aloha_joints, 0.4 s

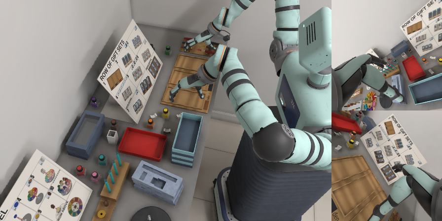R joints 13 144 -41 132 66 -3 66, 360 -431 188, 0 0 -100, 100 0 0, 81, tips 12 -31 89, 18 110 90, 3 110 91. L joints 130 47 -84 104 119 -99 115, 469 5 375, 0 0 -100, -100 0 0, 81, tips 13 10 103, 18 -89 104, 3 -90 105. Torso joints 236. Base. Camera 566 646 1142, -2 -61 -79, -100 4 0
[2.263, 0.827, -1.472, 1.807, 2.079, -1.722, 2.012, 1.00, 0.013, 0.010, 0.103, 0.018, -0.089, 0.104, 0.003, -0.090, 0.105, 0.221, 2.519, -0.721, 2.312, 1.158, -0.049, 1.144, 1.00, 0.012, -0.031, 0.089, 0.018, 0.110, 0.090, 0.003, 0.110, 0.091, 0.236, 0.000, 0.000, 0.000]

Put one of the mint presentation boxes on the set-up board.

[2.264, 0.826, -1.472, 1.805, 2.080, -1.723, 2.012, 1.00, 0.013, 0.010, 0.103, 0.018, -0.089, 0.104, 0.003, -0.090, 0.105, 0.340, 2.432, -0.728, 2.351, 1.268, -0.225, 1.114, 1.00, 0.012, -0.027, 0.093, 0.018, 0.104, 0.095, 0.003, 0.104, 0.096, 0.236, 0.000, 0.000, 0.000]
